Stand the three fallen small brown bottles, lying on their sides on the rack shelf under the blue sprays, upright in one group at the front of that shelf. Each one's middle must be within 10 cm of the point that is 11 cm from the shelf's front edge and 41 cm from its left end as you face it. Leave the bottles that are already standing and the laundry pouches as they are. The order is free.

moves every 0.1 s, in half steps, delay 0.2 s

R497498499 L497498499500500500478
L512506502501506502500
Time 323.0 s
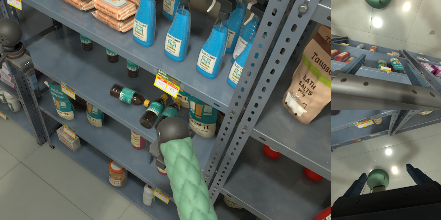C549 R519721374500600500582500443110e541684250 L385713460500600500418500557110e259674454

L531520507501516504500
L553536514501526508500
L564544515502530510500
R499496498 L572550519502534510500
L572550519503536512500e599508523
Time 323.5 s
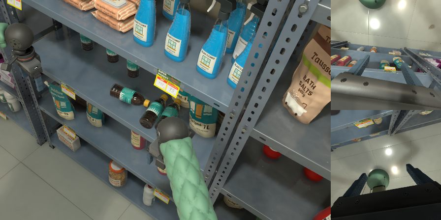C549 R519721374500600500582500443110e541684251 L393719463495600501427496568088e267675457

L572548519503536512500e602510520
R497496497 L573546521503536512500e605514516
L573548523503536512500e608518513
L573548523501536513500e611512508
L574546524501536513500
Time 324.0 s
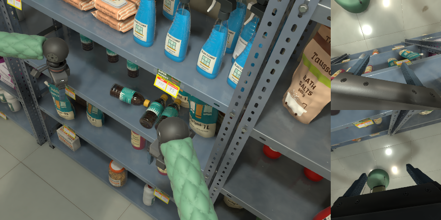C549 R519721374500600500582500443110e541684250 L413733469485599505454488588088e292677462

L575544526501536513500
L578540527501536513500
L581534530499536513500
L582526534498536512500e621518485
L586522537496536512500e624512477
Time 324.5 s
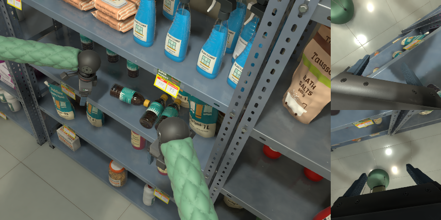C549 R519721374500600500582500443110e541684250 L435745476475596511487485598088e319680463

L589512540494536513500
L592504543494536511500
L589498546493534509500
L585494546490532508500
L576494541492528507500e628518443
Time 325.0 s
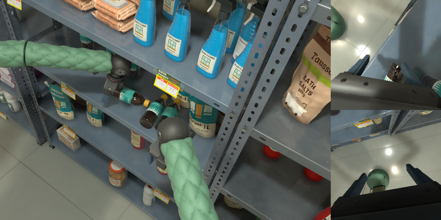C549 R519721374500600500582500443110e541684250 L459750487468594515522492597088e349683457

L561494534493522505500
L537492524496514501500
L513494512
L499494503502502499500
hold
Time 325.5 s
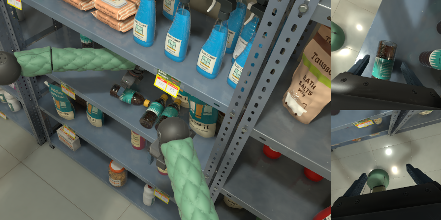C549 R519721374500600500582500443110e541683251 L476750496465593515541501591088e373685446

hold
hold
hold
L494496500
L493494498
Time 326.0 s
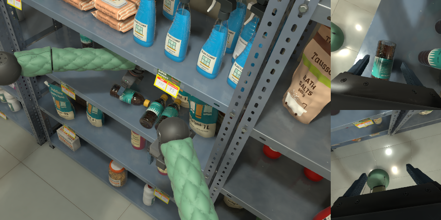C549 R519721374500600500582500443110e541683250 L476750496466593516541500591088e374685446

hold
hold
hold
L500528496
L504556494
L502566495
